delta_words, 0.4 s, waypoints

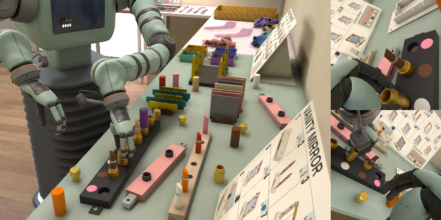R -267 379 691, 0 100 0, 78 0 -62, 49, tips 12 8 105, 20 70 105, 5 70 106. L -100 459 700, 0 100 0, -52 0 85, 18, tips 13 -23 104, 20 -54 105, 5 -53 105. Base. Camera 513, 1 43 90, 100 -1 0

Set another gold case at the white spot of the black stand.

R open 1t500500500i500500500m500500500 L down 12 close 15t501489498i498505498m501506498
